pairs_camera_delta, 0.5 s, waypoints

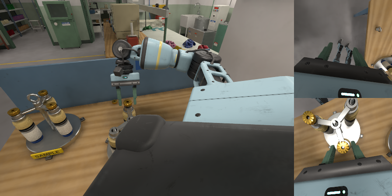R -82 17 556, 5 97 26, -99 8 -11, 50. L -387 324 11, 0 79 61, 11 -61 79, 64. Base. Head -66 38. Camera 579, 0 -79 -61

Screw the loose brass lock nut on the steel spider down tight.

R: position x=+0 y=+0 z=+0 rotation rx=+17.5 ry=-25.5 rz=-11.6 | L: position x=+0 y=+0 z=+0 | base forward=+0 left=+0 turn_left=+0.0
